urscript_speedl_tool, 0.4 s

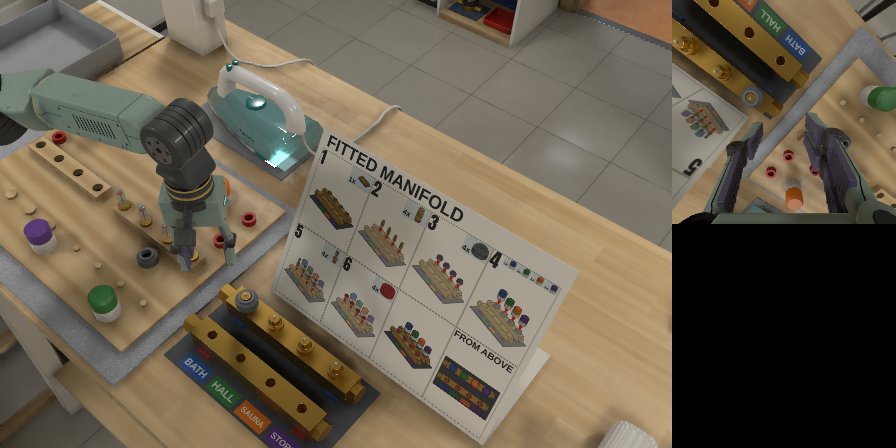R -206 853 665, 1 100 0, -100 1 3, 53. Base. Camera 981, -1 76 65, 100 1 0

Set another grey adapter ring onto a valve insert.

speedl(in_tool([-0.068, 0.100, -0.002, 0.00, -0.02, -1.52]), a=5)
rq_move(143)
set_base([0.000, 0.000, 0.000])
